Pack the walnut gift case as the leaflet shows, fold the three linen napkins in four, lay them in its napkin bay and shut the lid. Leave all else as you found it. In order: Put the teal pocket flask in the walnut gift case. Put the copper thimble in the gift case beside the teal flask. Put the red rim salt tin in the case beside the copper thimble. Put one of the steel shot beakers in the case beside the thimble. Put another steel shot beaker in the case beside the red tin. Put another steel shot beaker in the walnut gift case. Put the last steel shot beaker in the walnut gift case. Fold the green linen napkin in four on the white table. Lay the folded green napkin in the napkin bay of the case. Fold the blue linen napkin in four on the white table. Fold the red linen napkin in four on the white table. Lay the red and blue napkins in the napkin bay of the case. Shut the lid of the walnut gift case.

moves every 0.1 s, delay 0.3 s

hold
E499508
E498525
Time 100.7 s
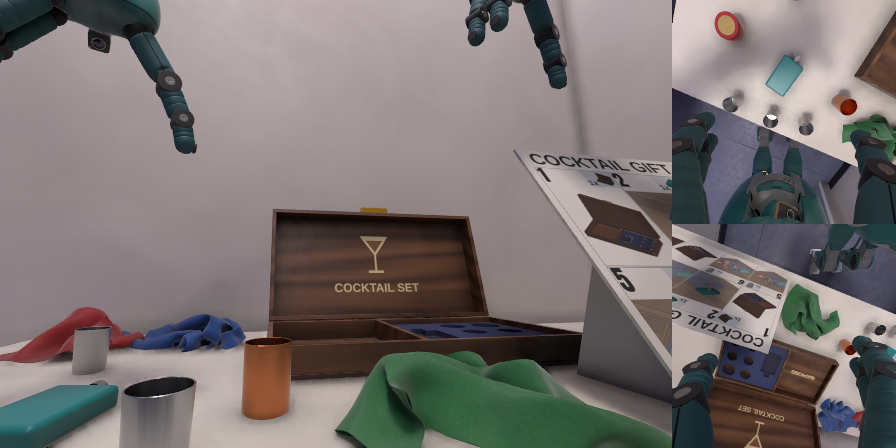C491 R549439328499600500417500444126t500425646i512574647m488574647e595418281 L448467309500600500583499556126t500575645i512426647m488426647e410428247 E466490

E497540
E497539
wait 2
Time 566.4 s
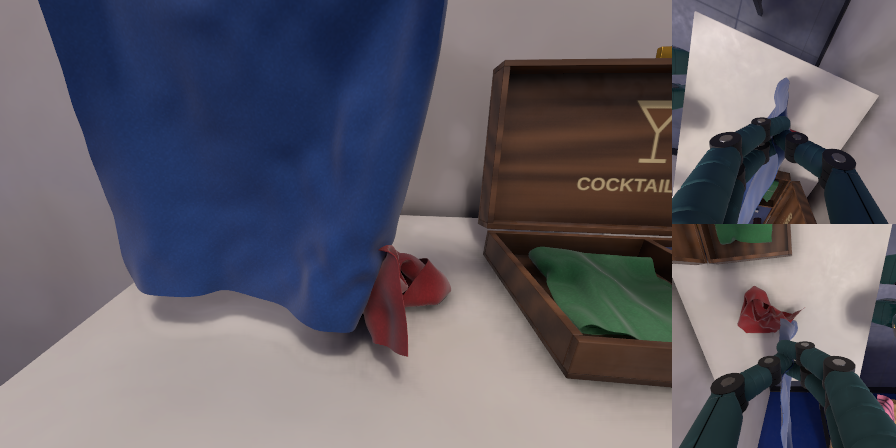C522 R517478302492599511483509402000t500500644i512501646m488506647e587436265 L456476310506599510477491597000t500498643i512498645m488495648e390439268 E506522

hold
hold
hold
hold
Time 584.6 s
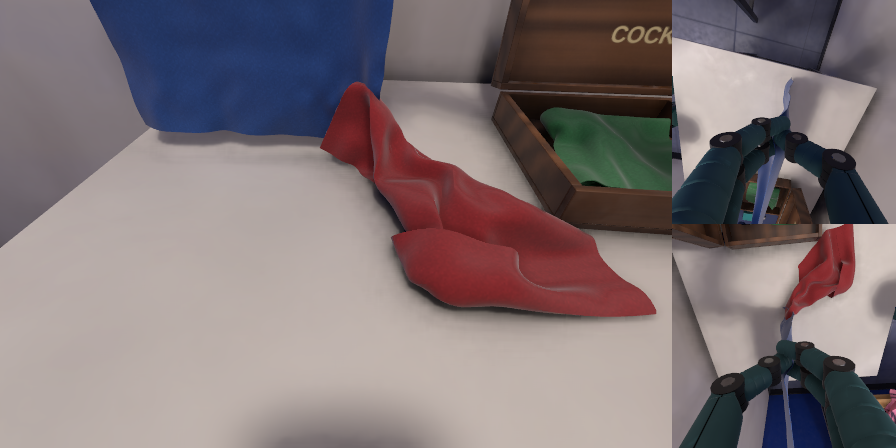C541 R512472329491600502485500401000t500500644i512501646m488506647e568423274 L449471337508600500494500600000t500498643i512498645m488495648e400426278 E506541

R499510491 L499511491
R499511489 L498510489
R499511488 L498510488
R499511488e509498497 L499511488
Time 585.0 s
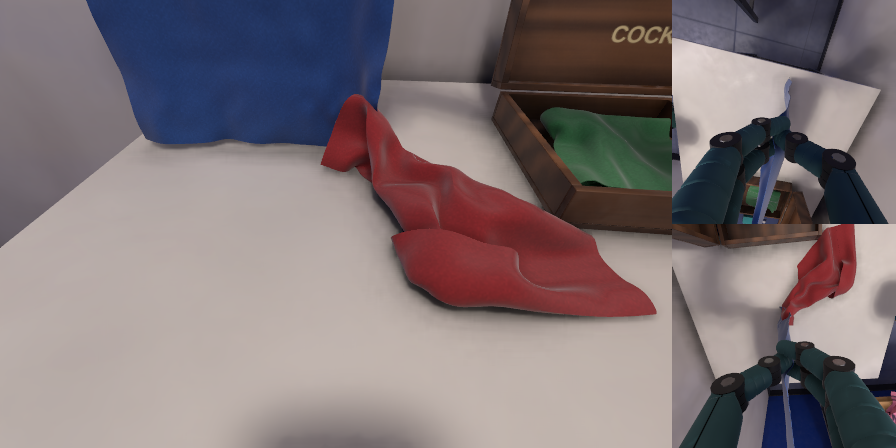C542 R512476327492600502485500401000t500500644i512501646m488506647e570424274 L449475335508600500494500600000t500498643i512498645m488495648e397428277 E506541

R499512487e509498497 L498513487
R499513486e509500498 L498513486e489501491
R498512485501500500500e509500497 L498512485501500500500
R499513485e508500497 L498513485
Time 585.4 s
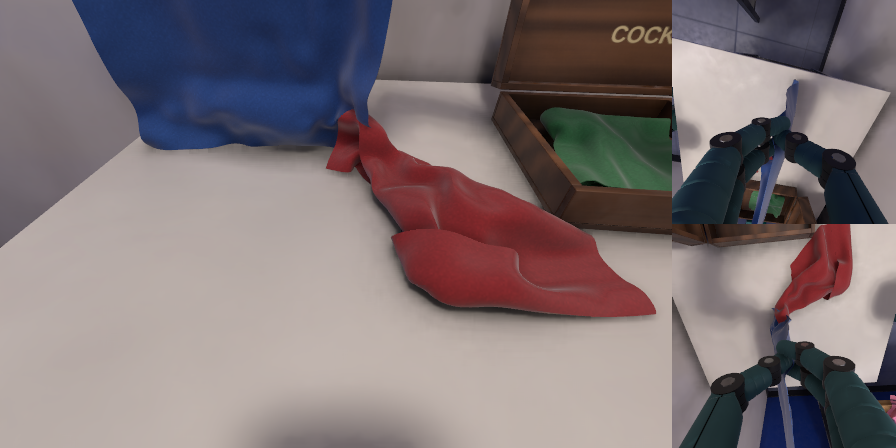C541 R512481322492600502484501401000t500500644i512501646m488506647e574424274 L449480330508600500494500600000t500498643i512498645m488495648e392430275 E506541

R499514485 L498514485501500500500
R498515485500500500500 L498514485
R498515485501500500500 L498514485
R499514486 L498514485
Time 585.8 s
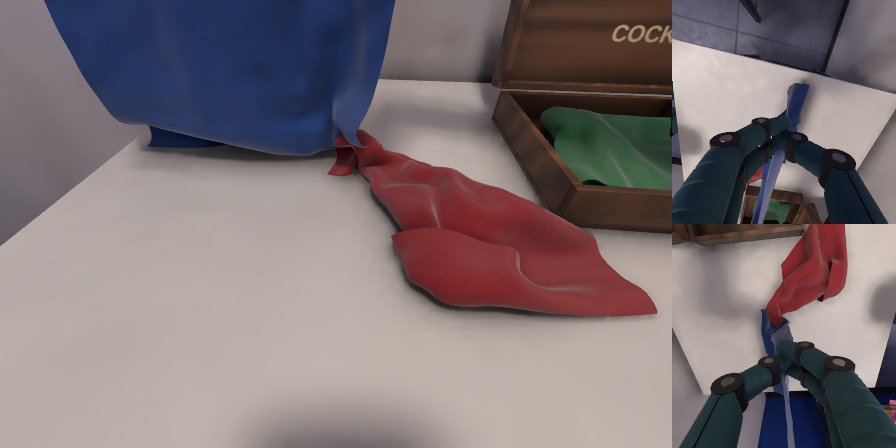C542 R511486316492600503484502401000t500500644i512501646m488506647e577424273 L448485323508600502494499600000t500498643i512498645m488495648e388430271 E506541

R499514485 L498514485501500500500
R498514485501500500500 L498514485
R498514485e503498498 L498514485
R499514485 L498514485501500500500
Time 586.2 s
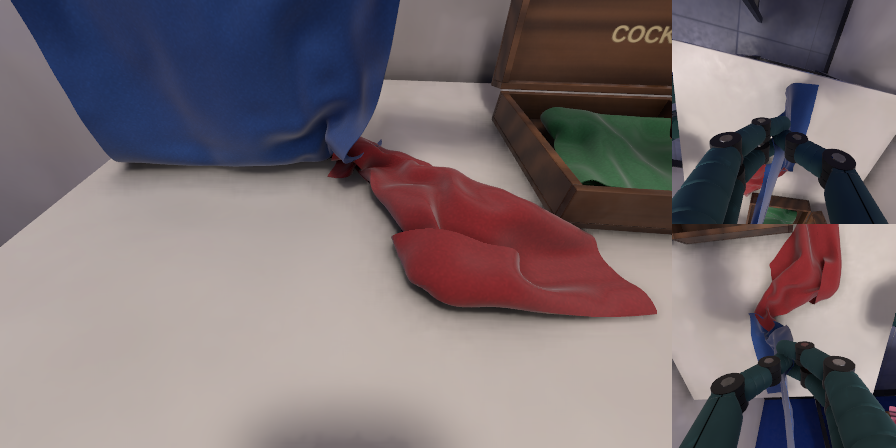C542 R510493310492600504484503401000t500500644i512501646m488506647e580425272 L447492317508600503494498600000t500498643i512498645m488495648e384431267 E506541

R499513485 L498514485
R498514485501500500500 L498514485
R498514485 L499514485
R498514485 L498513485501500500500
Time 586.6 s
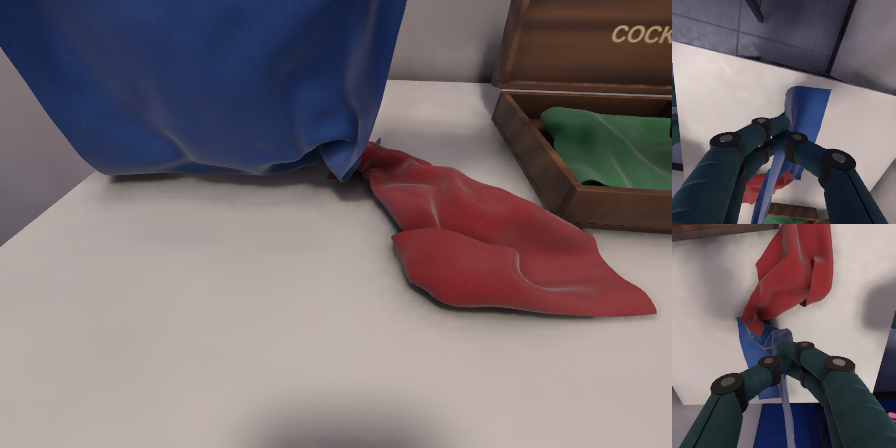C541 R509499303492600505484504401000t500500644i512501646m488506647e581425272 L446498310508600505494496600000t500498643i512498645m488495648e380433264 E506541

R499514485 L498513485
R499514485501500500500 L498514485
R499514485e497499501 L498514485501500500500
R498514486 L498513486e495502494
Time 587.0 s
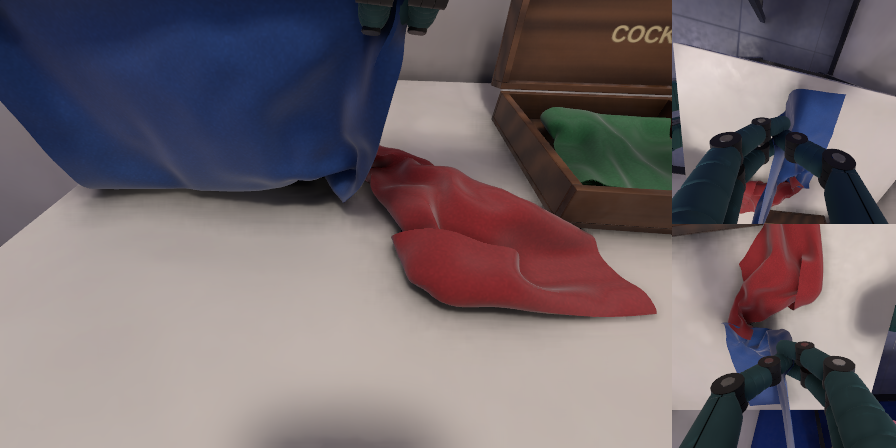C541 R508505297492599507484505401000t500500644i512501646m488506647e581426273 L445504304508600506494495600000t500498643i512498645m488495648e377435262 E506541

R499514489 L499514490e497501497
R499512495 L499513496499500499500e499500499
R501511504498500500500 L500511504e503503505
R502506512497500500500 L501506512498500500500
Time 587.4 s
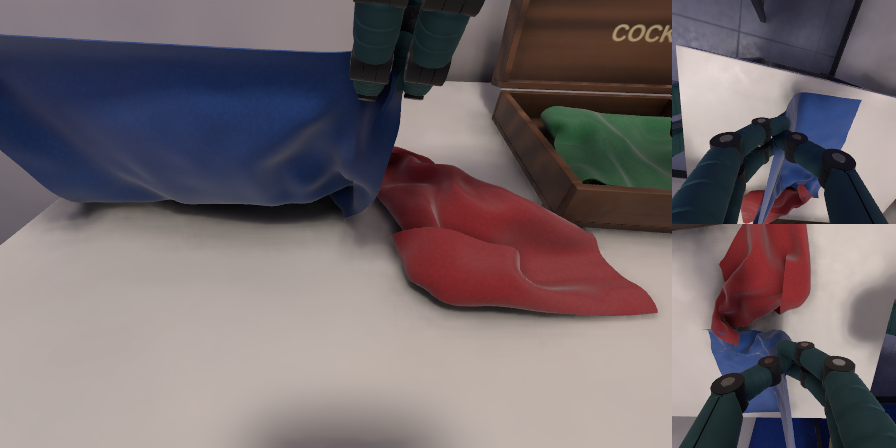C541 R507511291492599508484507402000t500500644i512501646m488506647e580426273 L445510298508599507494494600000t500497643i512498645m488495648e375435260 E506541

R502505516497500500500 L502505515497501500500
R502505516497500501500 L502505516497501500500
R502505515497500501500 L501505516497500500500
R502505515498500501500 L501505515497500499500
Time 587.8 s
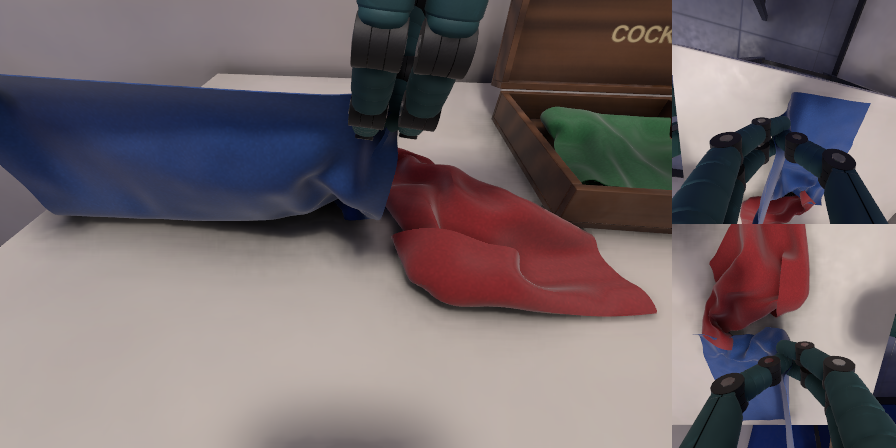C541 R508515293492600505484504401000t500500644i512501646m488506647e580430275 L445514301508600504494496600000t500497643i512498645m488495648e377437263 E506541

R502507515498500501500 L501507514497500499500
R502507514497499501500 L501507514497500499500
R501508514497499501500 L501508514497501499500
R501508514498500501500 L501508514498501499500
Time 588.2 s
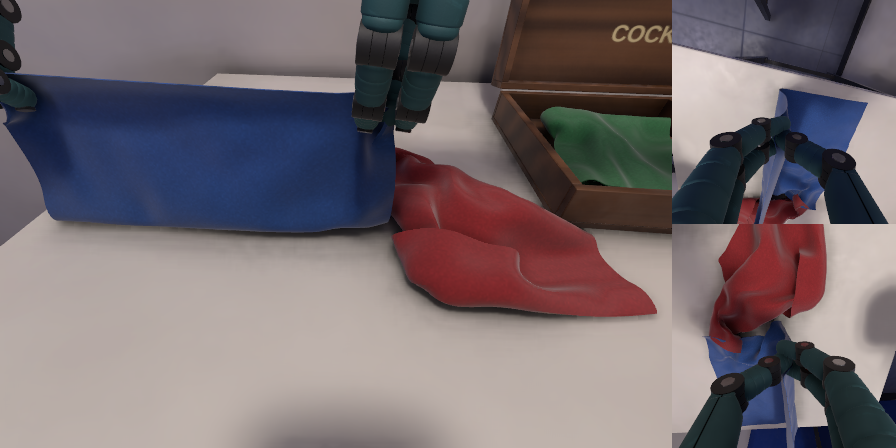C541 R509517300490600501484500401000t500500644i512501646m488506647e580435276 L446516307509600499494501600000t500498643i512498645m488495648e381439268 E506541

R502508514498500502500 L501508514498500498500
R502507513497500502500 L502507513497500498500
R502507511 L501507511
R501505508499500501500e497504502 L501505508499500499500
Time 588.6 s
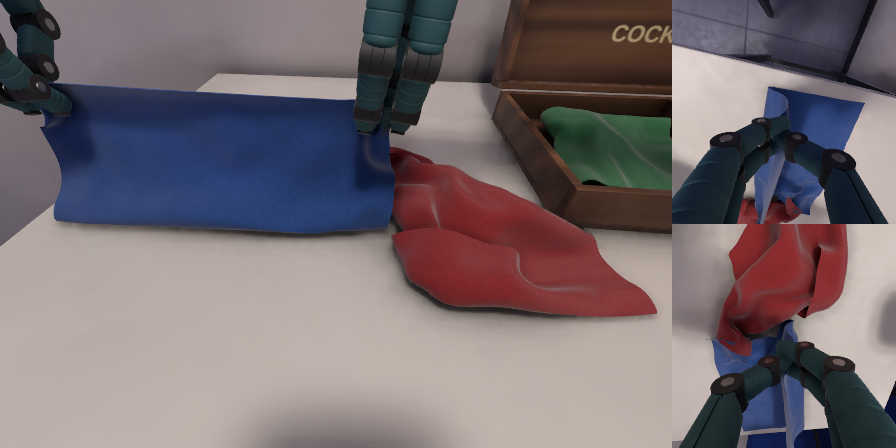C541 R509521306489599497485495401000t500500644i512501646m488506647e580440278 L446520313511599495495505600000t500498643i512498645m488495648e383442272 E506541

R501503504e498500501 L500502504
L500501501500500500500
R500500500
hold
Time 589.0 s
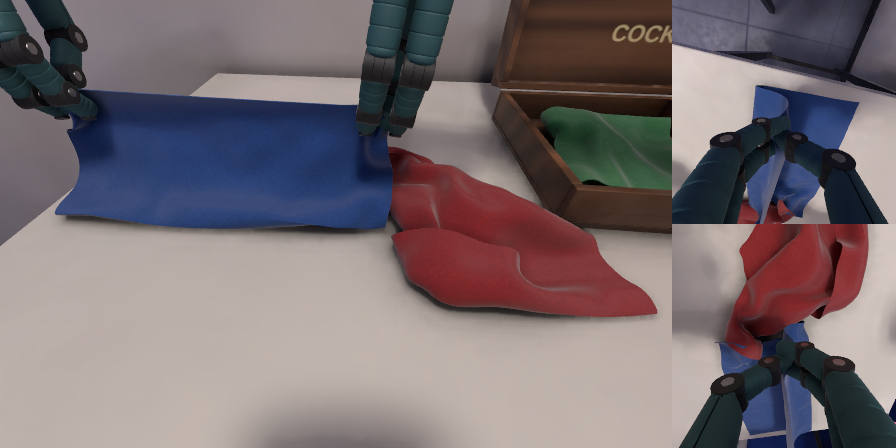C542 R510523310486599494485492401000t500500644i512501646m488506647e579442279 L447522317513599492495509600000t500498643i512498645m488495648e385444274 E506541

hold
hold
hold
R500501503499500500500 L499501503
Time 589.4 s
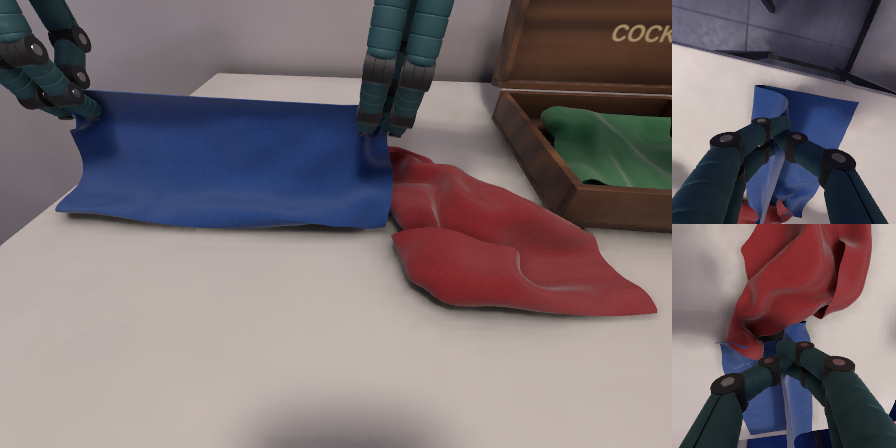C541 R510523310486599494485492401000t500500644i512501646m488506647e579442279 L447522317512599492495509600000t500498643i512498645m488495648e385444274 E506541

R500502506 L499503506499500499500
R500504509498500500500 L500506509498501499500
R500504511498499501500 L500507510498501500500
R500505512498499501500 L500507511498500500500e508503508
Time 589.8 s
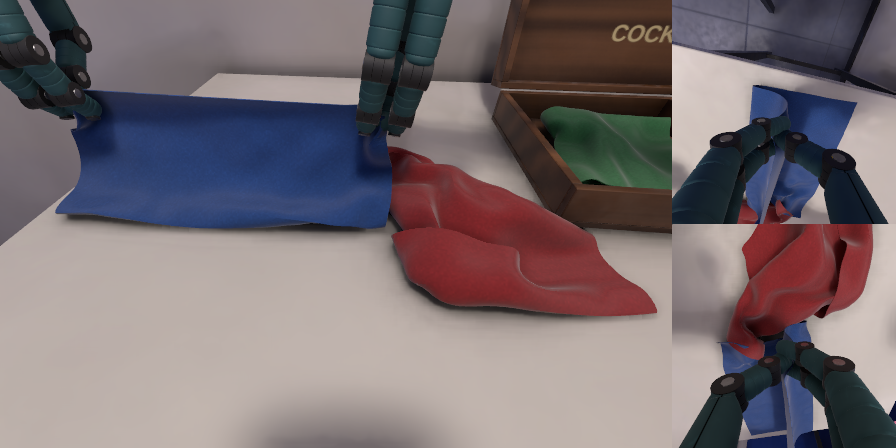C541 R510524311486599493485491402000t500500644i512501646m488506647e579443280 L447523318513599492495509599000t500498643i512498645m488495648e386444275 E506541

R500505512498500501500 L499507512498500499500e508503507
R500505512 L499507512
R500504513499500501500 L499507512499500499500
R500506511498500500500 L500508511498500499500
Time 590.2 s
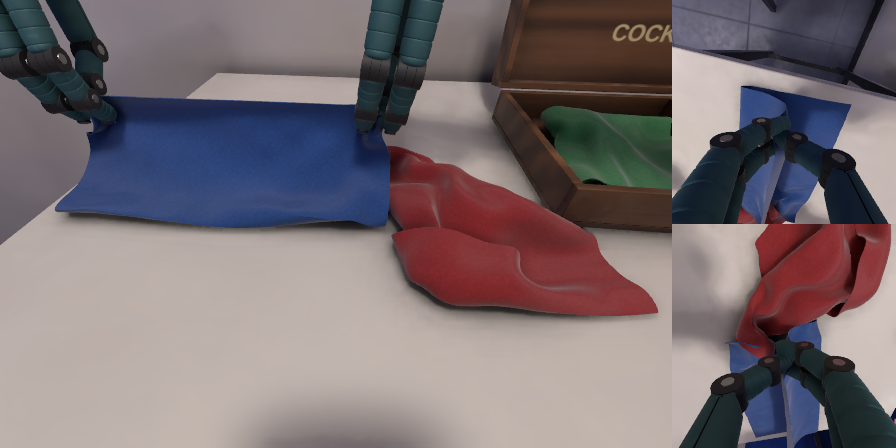C541 R510526316485598490486488402000t500500644i512501646m488506647e577447281 L447526323513598488496512599000t500498643i512498645m488495648e389446278 E506541

R500505511498500500500 L500507511498501500500
R499504511 L499507510498501500500
R500505510499500501500 L499507509
R500505509 L500507508499500499500
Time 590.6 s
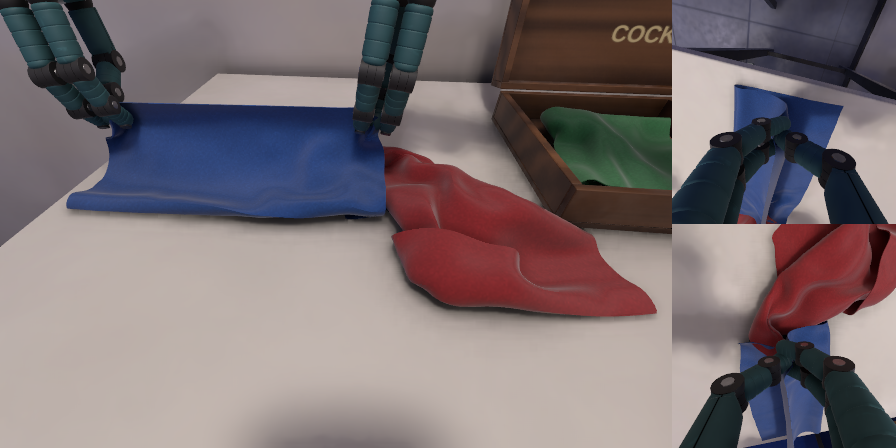C541 R510528321484598487486485402000t500500644i512501646m488506647e574451282 L447529328514598486497515599000t500498643i512498645m488495648e393450281 E506541

R500505508498500500500 L500507508499500499500
R500504508 L500507508
R500504507499499500500 L500506507499500500500
R500505507 L500506507
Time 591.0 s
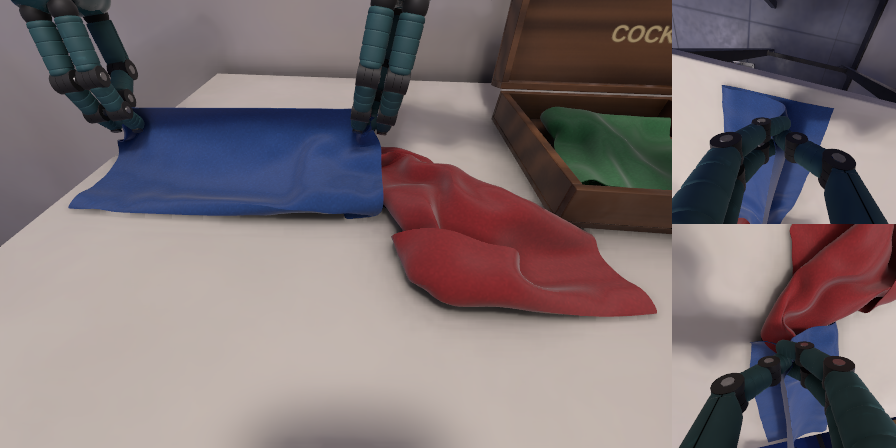C541 R510530325483598485486483402000t500500644i512501646m488506647e571454283 L447532332515597483497517598000t500498643i512498645m488495648e395453284 E506541

R500505507499500500500 L499507507499500499500
R500505507 L500507507
R500504507499500500500 L500506507499500499500
R500504506499500500500 L500506506
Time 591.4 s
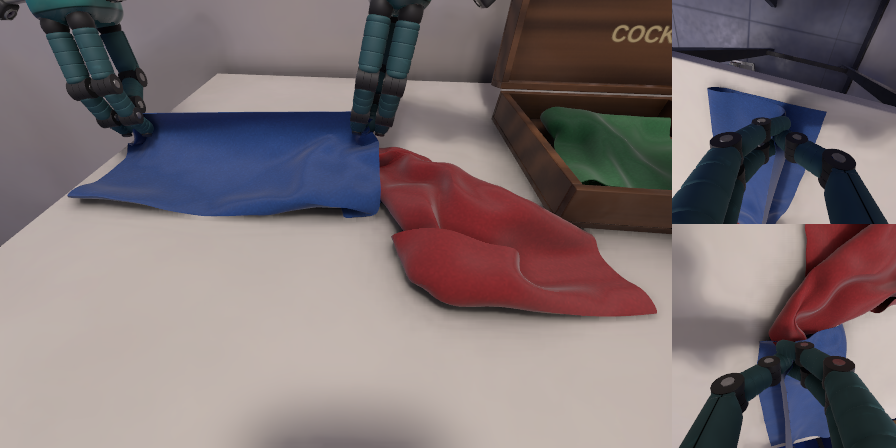C541 R510532328483597484487482403000t500500644i512501646m488506647e567457284 L446535335516597482497519598000t500498643i512498645m488495648e398456286 E506541

R500503505499500500500 L500505504499500500500
R500502503 L499502502
hold
hold
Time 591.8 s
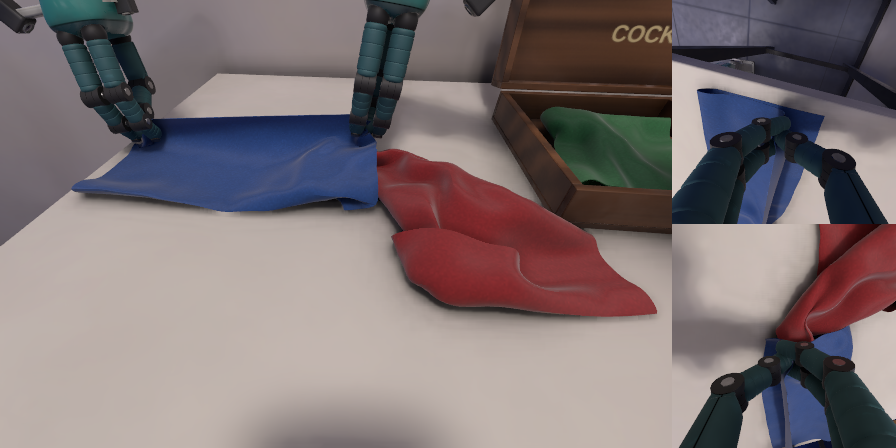C541 R510533331483597482487480403000t500500644i512501646m488506647e564460284 L447537337516597481497520598000t500498643i512498645m488495648e400458287 E506541

hold
R501500502t500517489i500486492m500482490 L500500502t500486491i500512493m500518490
R501500504t500500497i500502498m500497496 L500500504t500502498i500498498m500503495
R501500504t500483501i500519501m500514499 L500500505t500521502i500487500m500485498
R501500504t500477501i500525501m500518499 L500500505t500526503i500481501m500479499
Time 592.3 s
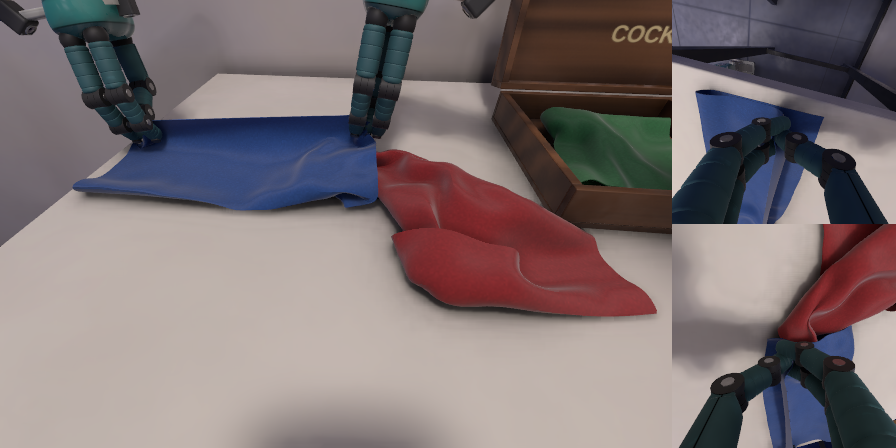C541 R510534331483597482487480403000t500500644i512501646m488506647e564460284 L446538337516597480497520598000t500498643i512498645m488495648e401458287 E506541

R500500505t500473502i500524501m500520500 L500500505t500529504i500475502m500478500
R500500504t500485501i500513500m500511500 L500500505i500484501m500488500
R500499504t500494500i500504500 L500500505t500506500i500493500m500496500
R500499504 L500500504i500499500
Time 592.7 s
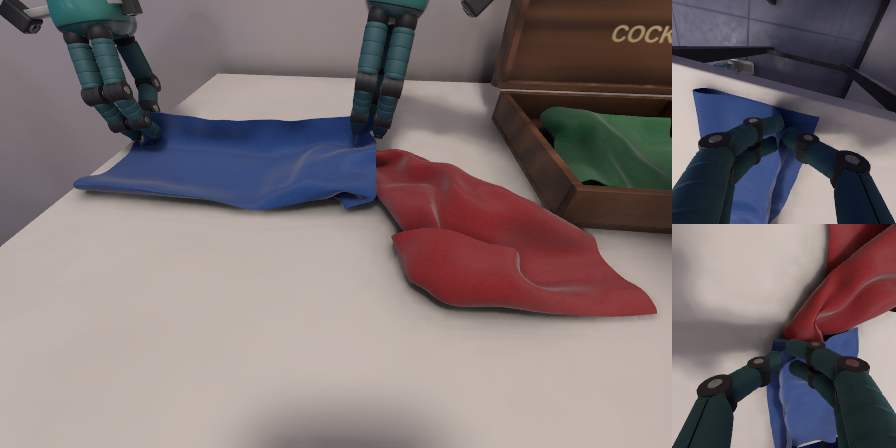C541 R510534333483597482487480403020t500482645i512519646m488519646e562461284 L446538339516597480497520598018t500517645i512484645m488481646e402459288 E506541

R500500504 L501500504
R501500504 L500500505
R501500505 L500500505e506498503
R500500505 L500500504
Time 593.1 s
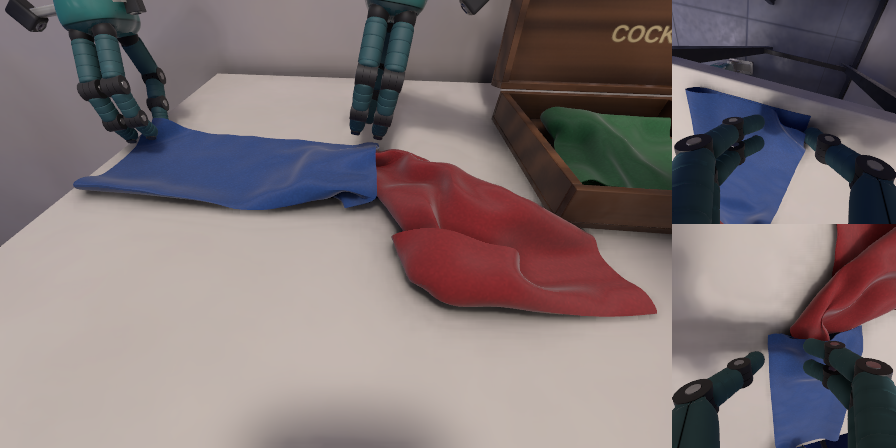C541 R510533335483597482487480403037t500472645i512526646m488526646e560462284 L446537341516597480497520598037t500528645i512473646m488473646e404460289 E506541

R500500504 L500499504
R501500504 L499500504
R501500504 L500500505
R500500504 L500500504
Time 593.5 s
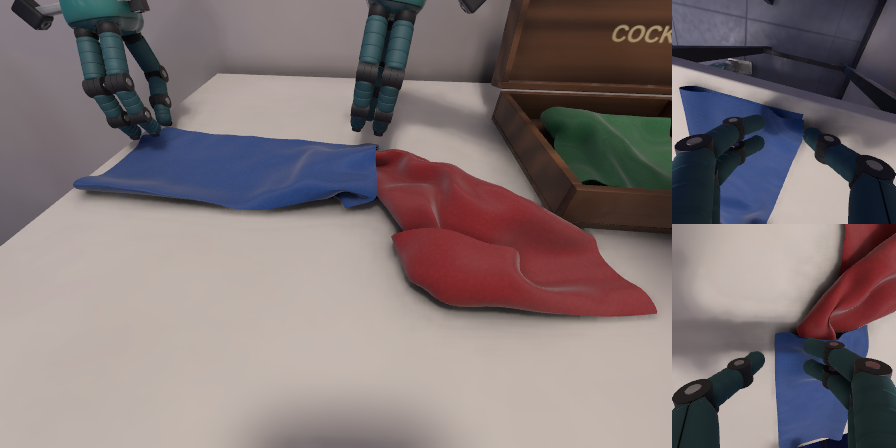C541 R510533336483597482487480403037t500472645i512526646m488527646e558463285 L446537343516597480497520598037t500528645i512474646m488473646e406460290 E506541

L500500503
hold
hold
hold
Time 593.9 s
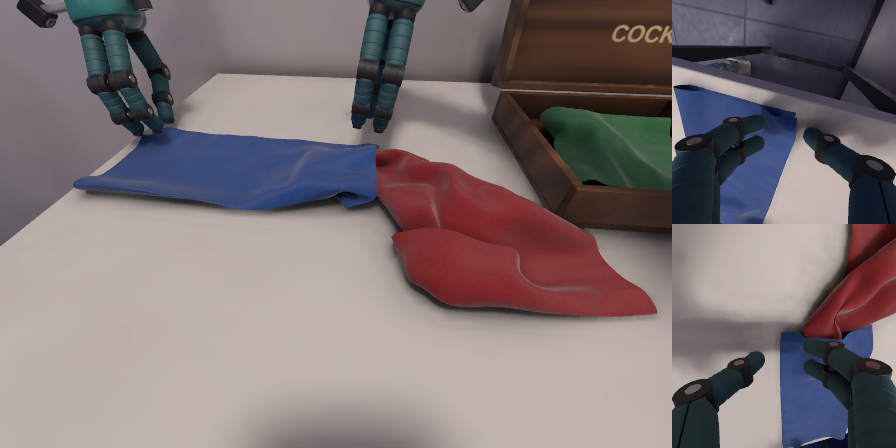C541 R511533338483597482487480403037t500472645i512526646m488527646e556463285 L446537345517597480497520598037t500528645i512474646m488473646e408461291 E506541

R500496501 L500497500
R500492501 L500493500
R501488501501500500500e503489500 L500488501501500500500
R501486501502500500500e505486500 L500485501502500500500
R502483500502500500500 L500482501502498501500
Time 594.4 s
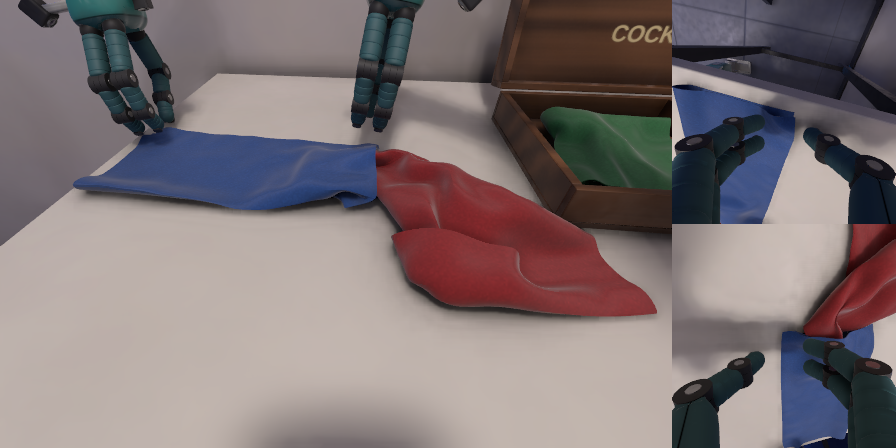C541 R511532338483597482487480403037t500472645i512526646m488527646e556462285 L446536345516597480497520598037t500528645i512474646m488473646e408460291 E506541

R502482498502500500500 L500481499502496501500
R503483496503501500500 L501483496502493501500
R504485494503501500500 L500485494503491502500
R505486493503500500500 L500487492503490502500
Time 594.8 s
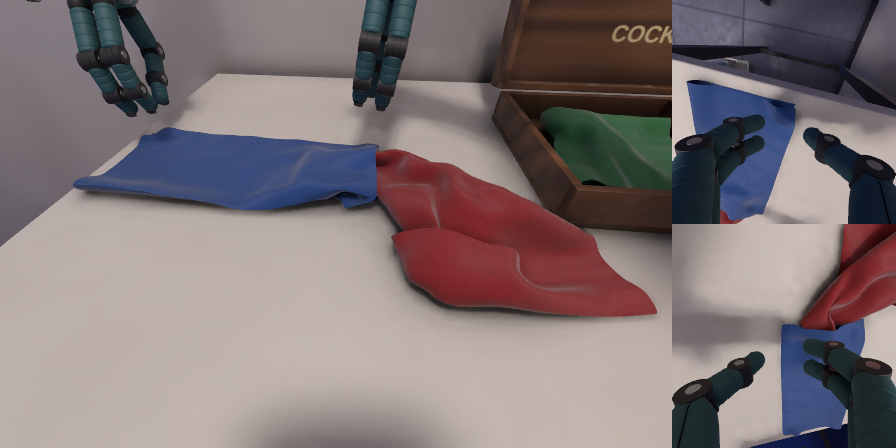C541 R511526338483597485487483402037t500472645i512526646m488527646e560456284 L446530346516597483495518598037t500528645i512474646m488473646e405455289 E506541

R505487492503500500500 L500488491502489502500
R505487492503501500500 L500488491502488502500e490484492
R505488492503501501500 L500488491503488503500
R505488492503500501500 L500488492503489503500
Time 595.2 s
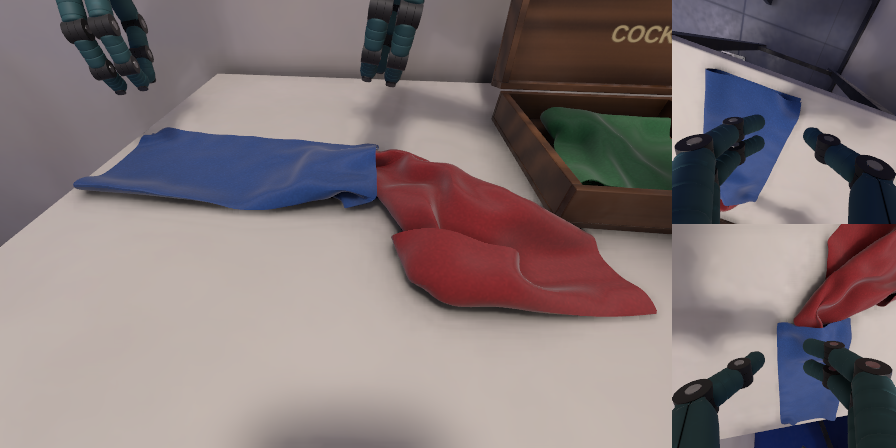C541 R513519336484598490486487402037t500472645i512526646m488527646e568450283 L446523343515598490482513597037t500528645i512474646m488473646e400450286 E506541

R504487493503500500500e512485494 L500488492502489502500
R504487493503501500500 L500489491502489502500
R505487492503501500500 L500488492502489502500
R506488492503500500500 L500489492502489502500
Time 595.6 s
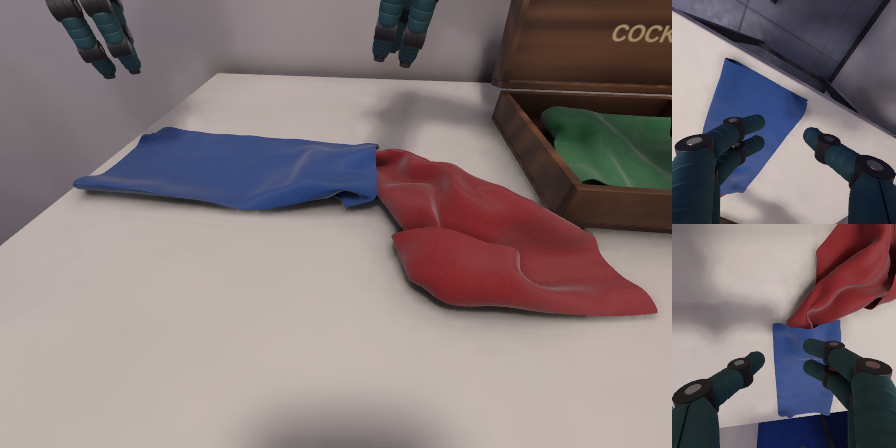C541 R515514333483598495486492401037t500472645i512526646m488527646e575444281 L446518339513599496464508593037t500528645i512474646m488473646e396443282 E506541

R505488492503500500500 L500488492502489502500
R504489493 L500489492502490502500
R504490494502500500500 L500490493502491502500
R503493496 L500494495502493502500
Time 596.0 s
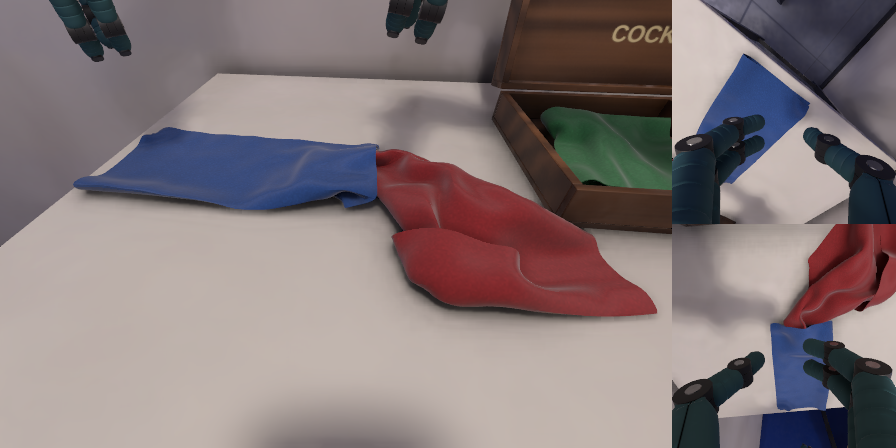C541 R517509330483599500485497401037t500472645i512526646m488527646e580440278 L446513336510599501449504586037t500528645i512474646m488473646e393439279 E506541

R502495497501501501500 L501496497501496501500
L500498499
R500499500500500500500
hold
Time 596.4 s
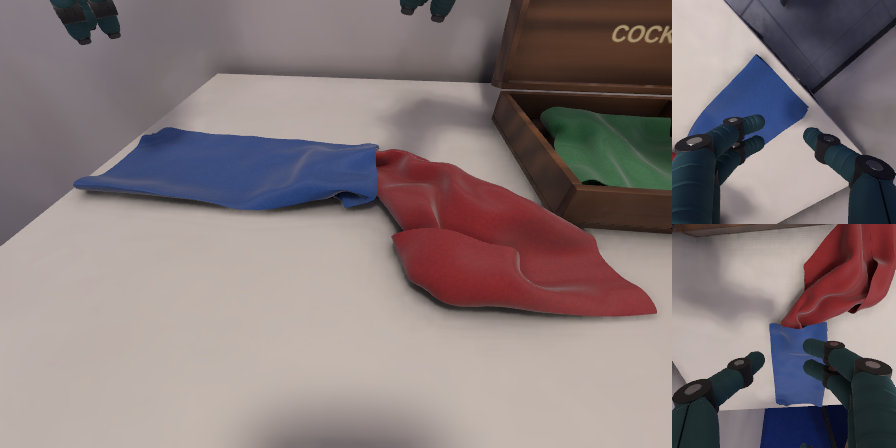C541 R519505327483598503484500401037t500472645i512526646m488527646e583437276 L446510333507600505439500579037t500528645i512474646m488473646e392437277 E506541

L500500500
Lt500505500i500495500m500495500
L501501499500501500500t500513500i500486500m500487500
L502503499500503501500t500516500i500484500m500484500
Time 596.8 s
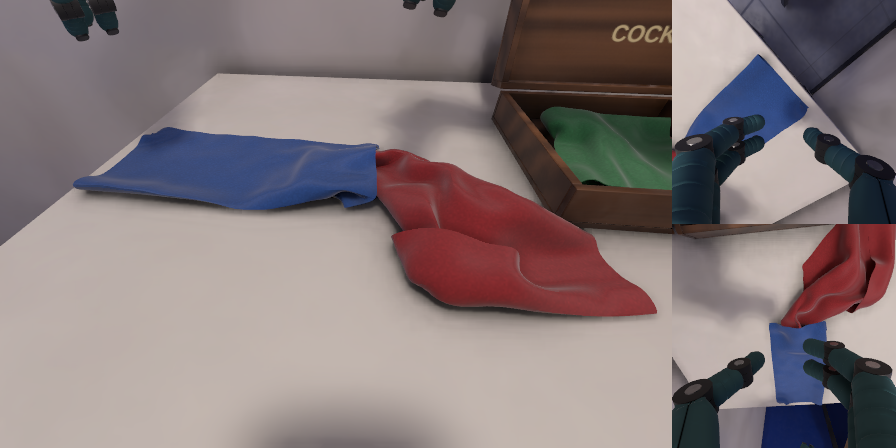C541 R519504327483598503484500401037t500472645i512526646m488527646e584437276 L446509333507600505438500579037t500528645i512474646m488473646e391436277 E506541

L503506499499506501500
L503509499499508501500i500494500m500494500
L504511498499510502500t500502500
L505511497500511502500e506501505
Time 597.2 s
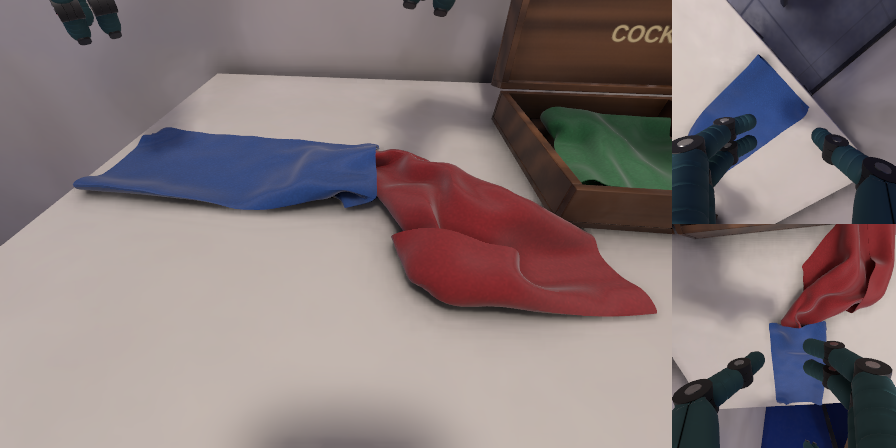C541 R519504327483598503484500401037t500472645i512526646m488527646e583437276 L447510333506600505441500581063t500541645i512461646m488461646e392437278 E506541

L505511497500512502500
L505511498499512501500
L504511498499512501500
L504511498499511502500
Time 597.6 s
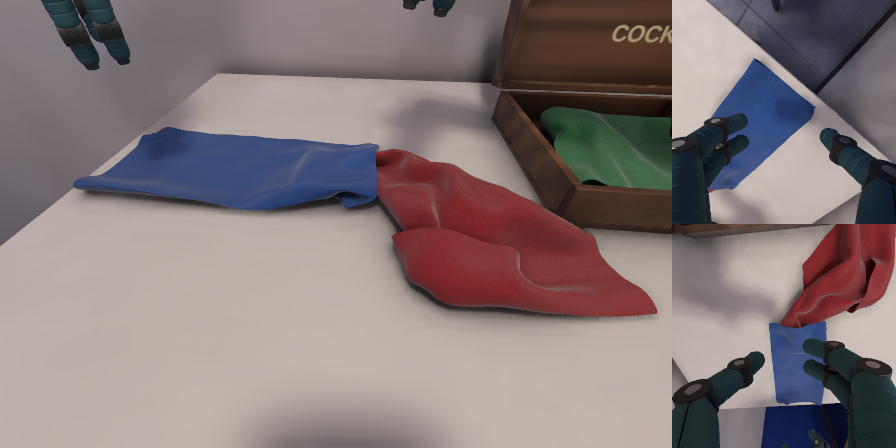C541 R519504327483598503484500401037t500472645i512526646m488527646e584437276 L449515332504600503454499589070t500544645i512457646m488457646e394438280 E506541

L505512497499511502500
L505512497499511502500
L504512498499511501500
L503513498499511501500
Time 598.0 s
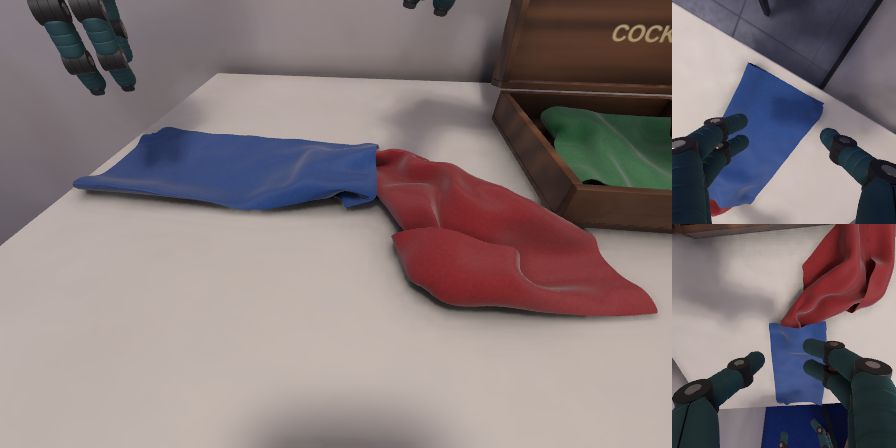C542 R519504327483598503484500401037t500472645i512526646m488527646e584437276 L450520331502600501470500595070t500544645i512457646m488457646e396441282 E506541

L503513498500510501500
L502513498500509501500
L502514498499509500500
L502514499499509500500e503505503
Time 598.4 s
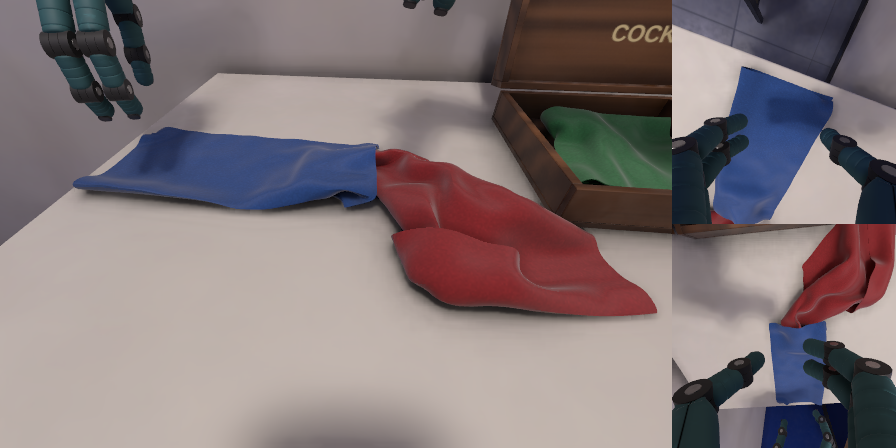C541 R519504327483598503484500401037t500472645i512526646m488527646e584437276 L452525330500600500486501599070t500544645i512457646m488457646e398444284 E506541

L501514499500508500500e503504502
L501514498500507500500e502505502
L501514498500506500500
L501515499499505500500
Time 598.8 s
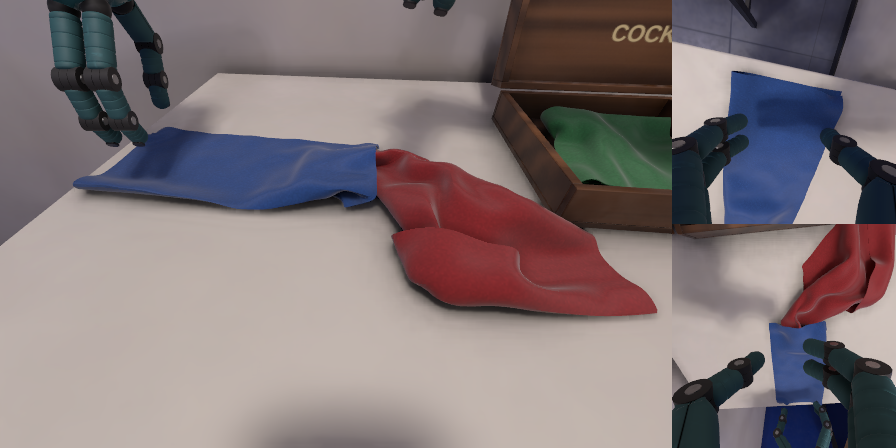C541 R519504327483598503484500401037t500472645i512526646m488527646e584437276 L453531329500600499500501600070t500544645i512457646m488457646e399446285 E506541

L501511500
L500509500
L499508500
L500507500
